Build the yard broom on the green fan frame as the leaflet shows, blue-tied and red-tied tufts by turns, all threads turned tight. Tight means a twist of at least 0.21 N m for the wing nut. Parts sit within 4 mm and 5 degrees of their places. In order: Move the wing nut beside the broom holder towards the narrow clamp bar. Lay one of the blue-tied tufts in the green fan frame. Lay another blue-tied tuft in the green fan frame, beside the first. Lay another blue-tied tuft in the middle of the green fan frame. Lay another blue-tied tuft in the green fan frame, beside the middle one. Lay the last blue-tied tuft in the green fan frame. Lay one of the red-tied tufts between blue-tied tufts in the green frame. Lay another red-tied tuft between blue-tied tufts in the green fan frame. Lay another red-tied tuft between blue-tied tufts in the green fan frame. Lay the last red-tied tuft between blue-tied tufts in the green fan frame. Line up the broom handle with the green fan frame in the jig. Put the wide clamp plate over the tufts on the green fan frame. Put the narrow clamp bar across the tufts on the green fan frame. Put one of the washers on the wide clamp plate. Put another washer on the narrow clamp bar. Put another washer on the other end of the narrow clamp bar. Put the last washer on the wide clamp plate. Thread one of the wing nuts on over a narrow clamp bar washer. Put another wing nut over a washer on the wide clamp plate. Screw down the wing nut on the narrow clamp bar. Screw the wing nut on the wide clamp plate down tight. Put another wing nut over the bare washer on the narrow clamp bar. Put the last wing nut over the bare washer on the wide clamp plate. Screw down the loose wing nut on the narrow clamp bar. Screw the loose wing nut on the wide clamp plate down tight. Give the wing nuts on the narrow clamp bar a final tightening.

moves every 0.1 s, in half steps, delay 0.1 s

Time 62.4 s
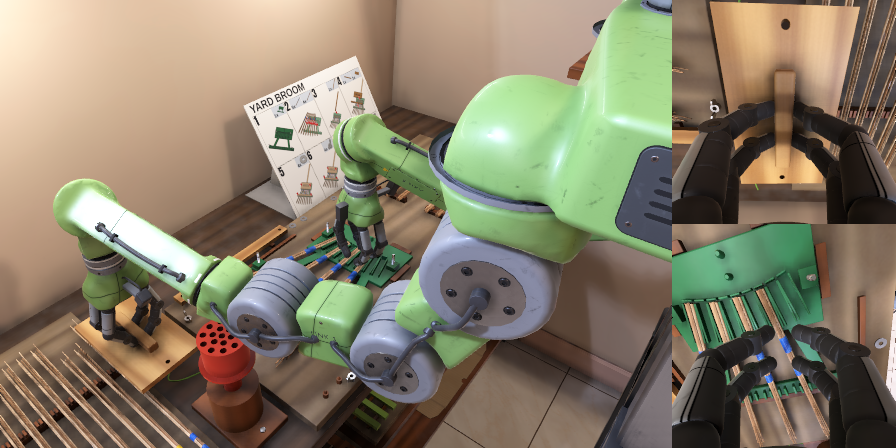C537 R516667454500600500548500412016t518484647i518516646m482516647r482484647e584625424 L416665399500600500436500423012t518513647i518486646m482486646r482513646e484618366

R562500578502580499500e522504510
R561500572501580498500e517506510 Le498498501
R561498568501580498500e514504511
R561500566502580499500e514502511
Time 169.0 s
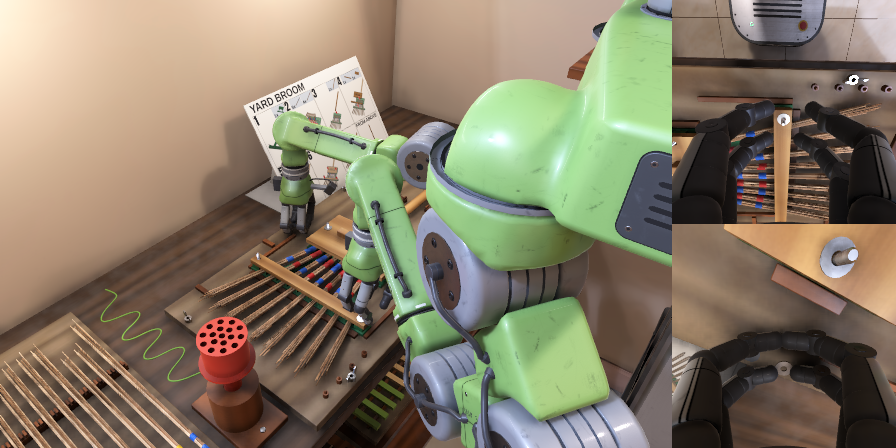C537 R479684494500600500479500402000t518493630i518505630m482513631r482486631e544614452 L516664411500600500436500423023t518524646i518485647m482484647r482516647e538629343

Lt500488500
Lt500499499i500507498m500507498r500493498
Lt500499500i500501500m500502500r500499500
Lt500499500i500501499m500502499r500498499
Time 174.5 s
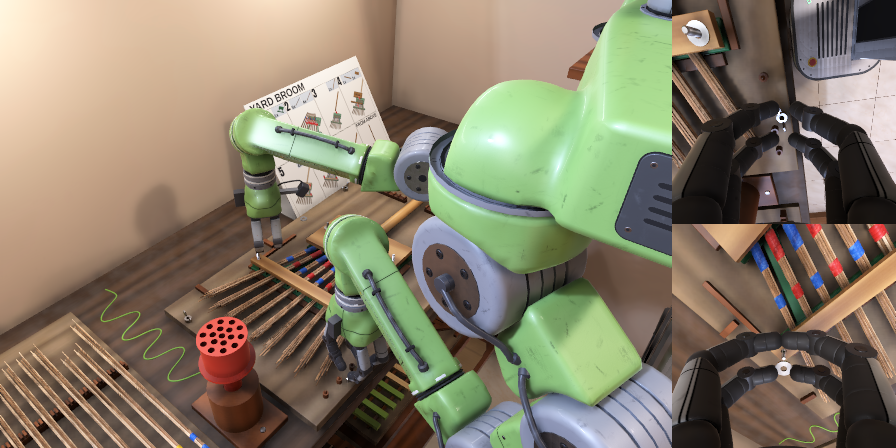C537 R466667458500600500518500402000t518492630i518505630m482513631r482486631e540608435 L509674387500600500565500424009t518512647i518487647m482488646r482513647e547638326

hold
hold
L502504499
L504510501
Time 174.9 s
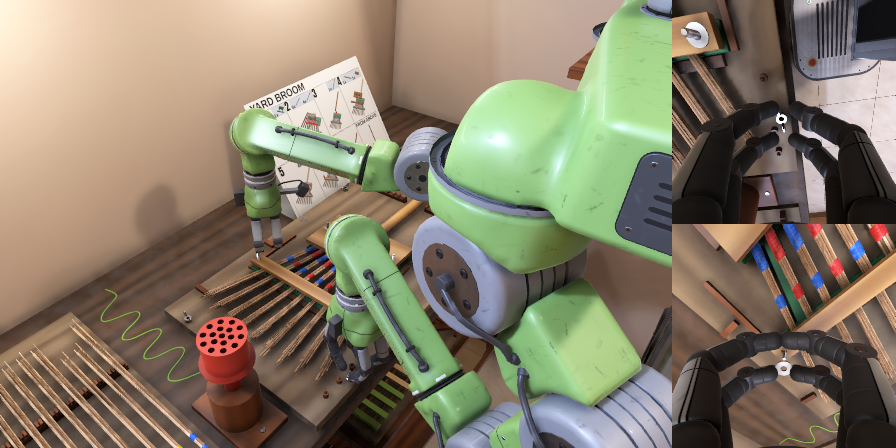C537 R466667458500600500518500402000t518492630i518505630m482513631r482486631e540608435 L509674387500600500565500424009t518512647i518487647m482488646r482513647e547638326

L504514501
L504516501
L502516499
L502510499
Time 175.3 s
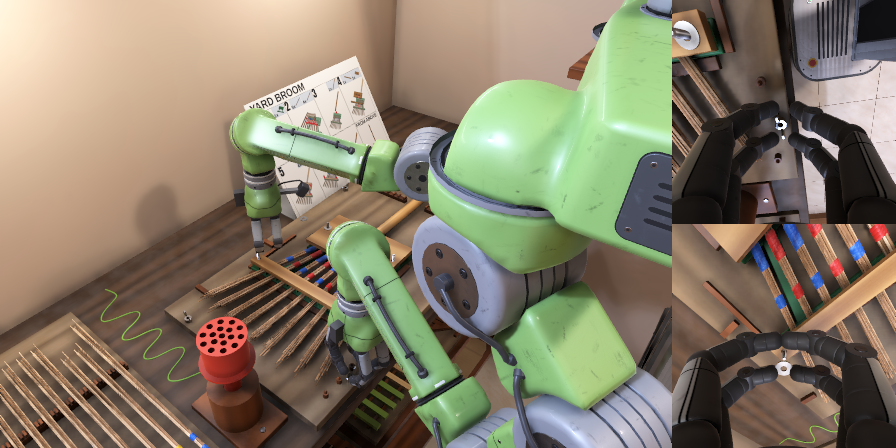C537 R466667458500600500518500402000t518492630i518505630m482513631r482486631e540608435 L509678388500600500565500424009t518512647i518487647m482488646r482513647e547641326

Rt500502499i500497498 L502504499
hold
hold
R498510499
R493520498i500498499
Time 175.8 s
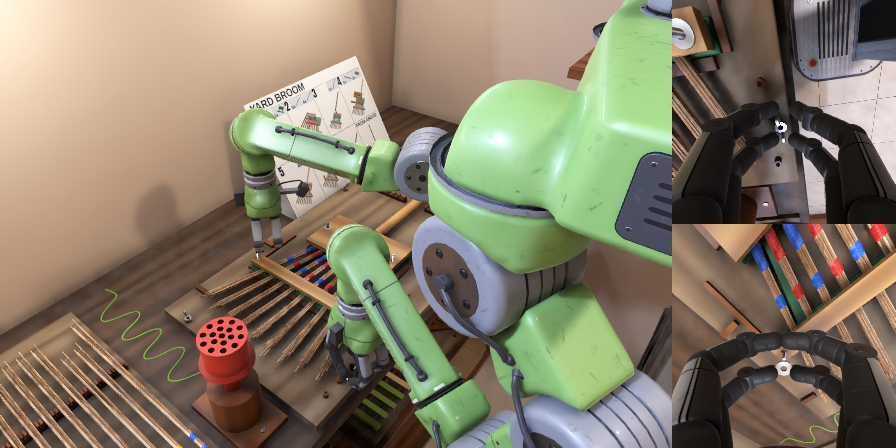C537 R466667458500600500518500402000t518492630i518505630m482513631r482486631e540608435 L509678387500600500565500424009t518512647i518487647m482488646r482513647e547641326

R493524498
R496520499 L502500499
R499516498
R504510499
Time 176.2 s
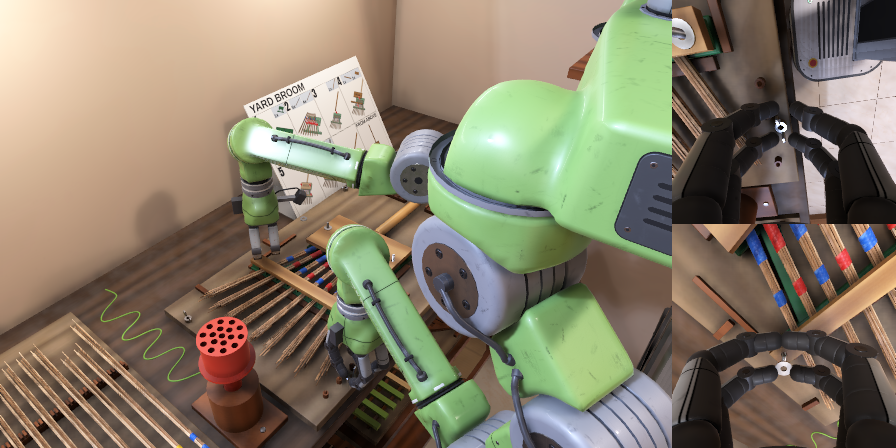C537 R464672458500600500518500402000t518492630i518505630m482513631r482486631e538610435 L509678387500600500565500424009t518512647i518487647m482488646r482513647e547641326

R504510499
R502512499
R502516499
R502516499
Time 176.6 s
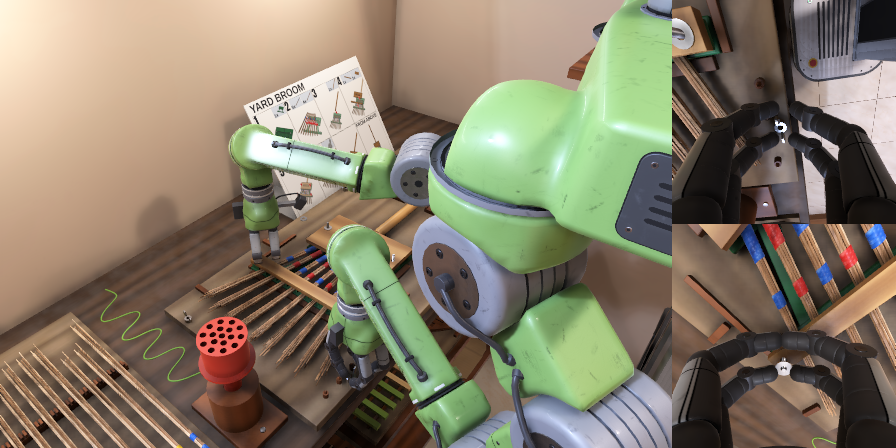C537 R464675458500600500518500402000t518492630i518505630m482513631r482486631e538611435 L509678387500600500565500424009t518512647i518487647m482488646r482513647e547641326

R502512499
Rt500501500
hold
Rt500501499
